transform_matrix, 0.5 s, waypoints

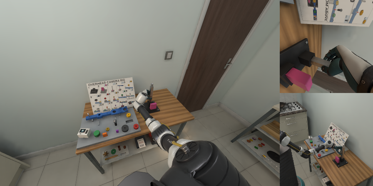R 532 -603 121, -19 -80 -57, 98 -20 -4, 20, tips 15 28 124, 21 63 125, 4 62 126, -12 60 121, -28 59 109. Base. Head -41 36. Camera 73 -62 710, 59 -53 -61, -66 -75 2
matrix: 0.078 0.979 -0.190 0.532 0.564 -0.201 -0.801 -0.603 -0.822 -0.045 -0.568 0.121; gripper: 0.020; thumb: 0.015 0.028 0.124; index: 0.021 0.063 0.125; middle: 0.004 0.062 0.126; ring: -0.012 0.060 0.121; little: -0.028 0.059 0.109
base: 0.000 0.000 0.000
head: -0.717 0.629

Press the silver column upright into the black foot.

matrix: 0.079 0.979 -0.189 0.532 0.563 -0.200 -0.802 -0.603 -0.823 -0.043 -0.567 0.108; gripper: 0.005; thumb: 0.014 0.054 0.115; index: 0.020 0.049 0.121; middle: 0.004 0.057 0.124; ring: -0.012 0.057 0.121; little: -0.027 0.057 0.109
head: -0.715 0.629
